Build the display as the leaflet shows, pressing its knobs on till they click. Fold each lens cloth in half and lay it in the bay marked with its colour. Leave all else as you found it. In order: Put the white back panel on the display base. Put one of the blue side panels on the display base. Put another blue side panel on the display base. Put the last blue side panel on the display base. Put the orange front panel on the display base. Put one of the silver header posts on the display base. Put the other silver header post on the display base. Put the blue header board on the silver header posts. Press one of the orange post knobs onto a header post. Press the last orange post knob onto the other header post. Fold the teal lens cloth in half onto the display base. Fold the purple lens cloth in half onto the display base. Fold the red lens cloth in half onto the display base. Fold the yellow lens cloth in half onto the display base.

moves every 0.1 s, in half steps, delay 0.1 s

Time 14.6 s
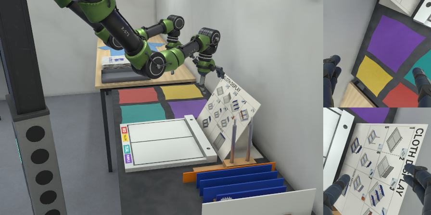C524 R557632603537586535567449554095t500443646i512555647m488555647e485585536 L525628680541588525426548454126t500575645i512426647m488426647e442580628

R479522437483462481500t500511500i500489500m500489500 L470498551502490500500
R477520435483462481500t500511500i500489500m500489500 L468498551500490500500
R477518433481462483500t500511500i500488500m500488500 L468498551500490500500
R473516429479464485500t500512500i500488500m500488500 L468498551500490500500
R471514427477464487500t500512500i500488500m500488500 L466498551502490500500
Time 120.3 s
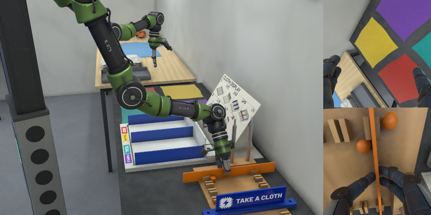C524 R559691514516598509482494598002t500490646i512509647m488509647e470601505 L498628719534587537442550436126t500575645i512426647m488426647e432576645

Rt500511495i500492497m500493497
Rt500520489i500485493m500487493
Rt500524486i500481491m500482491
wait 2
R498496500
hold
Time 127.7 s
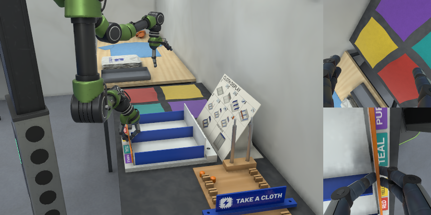C524 R458685575489598515402492482000t500492645i512508646m488508646e441604480 L498628719534587537442550436126t500575645i512426647m488426647e433576645

hold
hold
R500500500
R502502500502500502500
R506504502502500504500
R508506500
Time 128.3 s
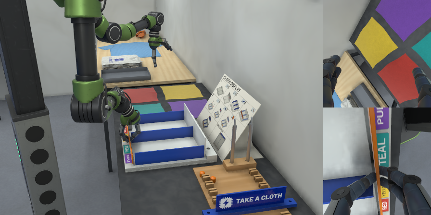C524 R459686575489598516402492482000t500492645i512508646m488508646e440604480 L498628719534587537442550436126t500575645i512426647m488426647e433576645

R508506500
R506504500502500502500
hold
hold
hold
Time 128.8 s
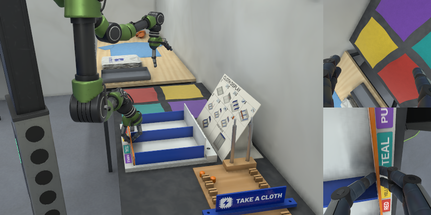C524 R460687575487598517402490482000t500492645i512508646m488508646e440604481 L498628719534587537442550436126t500575645i512426647m488426647e433576645

R500500498500500502500
hold
R500500500498502502500
R498502500
R498504500
R498508498
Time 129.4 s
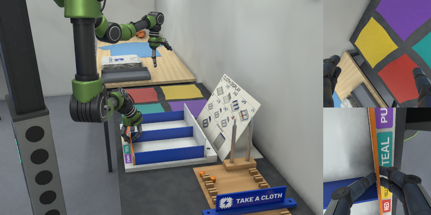C524 R460688575486598516402489482000t500492645i512508646m488508646e440604482 L498628719534587537442550436126t500575645i512426647m488426647e433576645

R500508498t500519490m500480489
R500510498
R500510498
R498508498
R498508498
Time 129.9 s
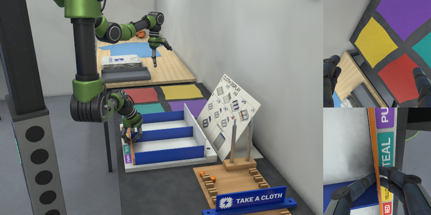C524 R460690575486598516402488483000t500492645i512508646m488508646e440604482 L498628719534587537442550436126t500575645i512426647m488426647e433576645

R498508498
R500506498
R500504498
hold
hold
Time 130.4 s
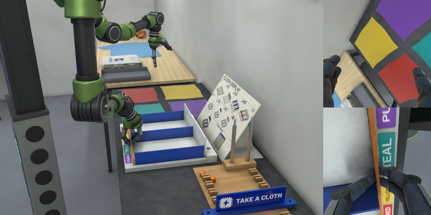C524 R460691575486598516402489483000t500492645i512508646m488508646e440604483 L498628719534587537442550436126t500575645i512426647m488426647e433576645

Rt500515493i500486494m500485493
Rt500505498i500495498m500495498
Rt500499500i500501500m500501500
Rt500498500i500502500m500502500
Rt500497500i500503500m500503500
Rt500496500i500504500m500504500
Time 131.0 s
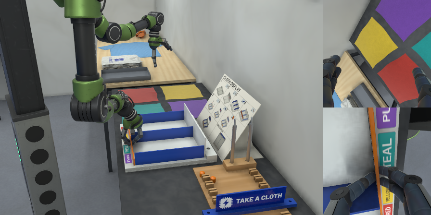C524 R460691575486598516402489483002t500490645i512510646m488510646e440604483 L498628719534587537442550436126t500575645i512426647m488426647e433576645

Rt500491500i500508500m500508500
Rt500490500i500506500m500506500
Rt500490500
Rt500492501
hold
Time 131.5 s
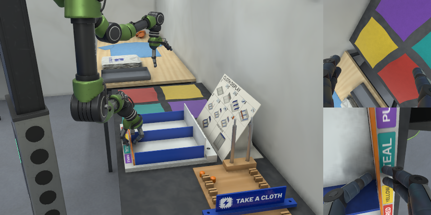C524 R460691575486598516402489483018t500482644i512517646m488517646e440604483 L498628719534587537442550436126t500575645i512426647m488426647e433576645

hold
R498500498t500496502
Rt500497502i500501500
R500498498
R500500498
Rt500499501
hold
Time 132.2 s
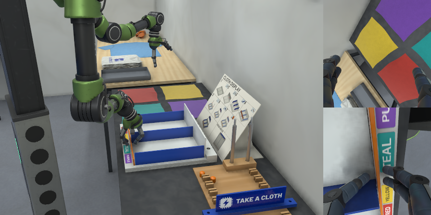C524 R460691575486598516402489483022t500479646i512518646m488517646e440604483 L498628719534587537442550436126t500575645i512426647m488426647e433576645

Rt500500501
hold
Rt500500501
R498492496t500494500i500506500m500506500
R498476496t500493500
R500452494t500494499
R504424494t500499499
R519410483498502500500t500502499
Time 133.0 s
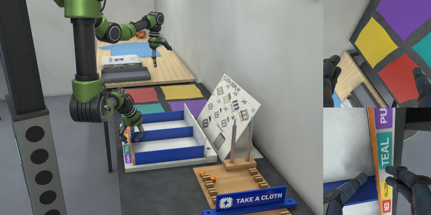C524 R460686575486598516402489483033t500473646i512523646m488523646e440604481 L498628719534587537442550436126t500575645i512426647m488426647e433576645

R543408470496506498500
R566416457492510498500
R584426448490512496500
R594434444490514496500
R598436442490514494500
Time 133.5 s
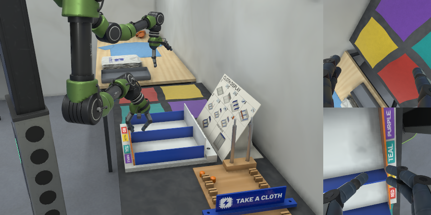C524 R472668568487598513401489488031t500475645i512524646m488523646e436603477 L498628719534587537442550436126t500575645i512426647m488426647e433576645

R600438442490514494500
R600438442488514495500
R602438444488516495500
R604440444490516494500
R608442445490518494500
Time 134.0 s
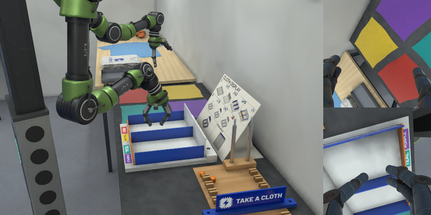C524 R493656556491599507400491500031t500475645i512524646m488523646e431603480 L498628719534587537442550436126t500575645i512426647m488426647e433576645

R610446447490518494500
R612448451492520494500
R614450453492520494500
R616454455494522496500
R618458457494524496500
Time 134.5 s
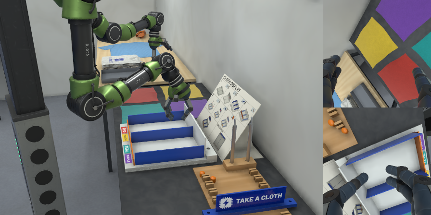C524 R516645546494600502401494514031t500475645i512524646m488523646e435605491 L498628719534587537442550436126t500575645i512426647m488426647e433576645

R620460459496524496500
R621462463496524494500
R621464465498526496500
R623466465498526496500
R623468467498526496500
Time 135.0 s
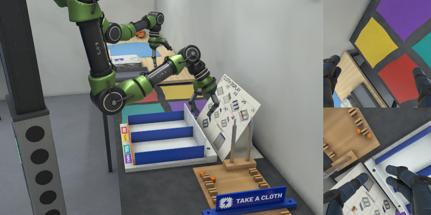C524 R541637539497600501405496531031t500475645i512524646m488523646e451605503 L498628719534587537442550436126t500575645i512426647m488426647e432576645

R623468467498526494500
R615474469498526496500
R601486472498522496500
R577506477500516496500
R547528484500510496500
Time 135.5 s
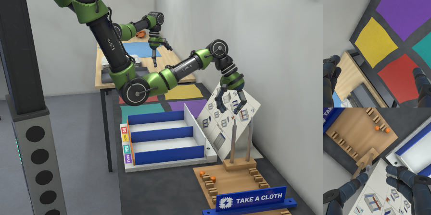C524 R565632533498600500412499547031t500475645i512524646m488523646e472600509 L499628719534587537442550436126t500575645i512426647m488426647e432576645

R524542491
R508552496
R502556498
R498558498
R498556498
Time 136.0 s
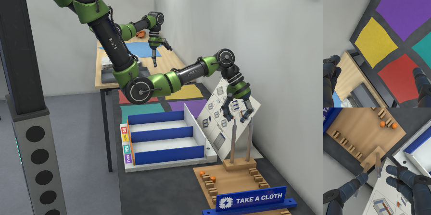C524 R570642531500600500413500550031t500475645i512524646m488523646e475599510 L498628719534587537442550436126t500575645i512426647m488426647e432577644

R498552498
R498544498
R498534498
R498522498
R498512498
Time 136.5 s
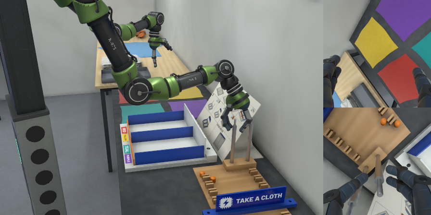C524 R570652531500600500413500550031t500475645i512524646m488523646e474599509 L499628719534587537442550436126t500575645i512426647m488426647e432576645

R498504498500502500500
hold
hold
hold
Rt500505500i500496500m500496500
hold
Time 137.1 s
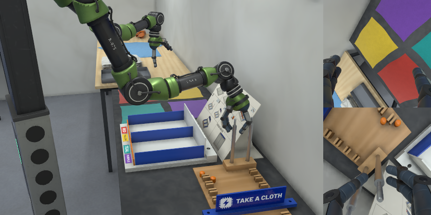C524 R570653531500600500414500551031t500475645i512524646m488523646e474599509 L499628719534587537442550436126t500575645i512426647m488426647e432576645

Ri500496500
Rt500505500i500496500m500496500
Rt500504500i500496500m500496500
Rt500504500i500496500m500496500
Rt500505500i500496500m500496500
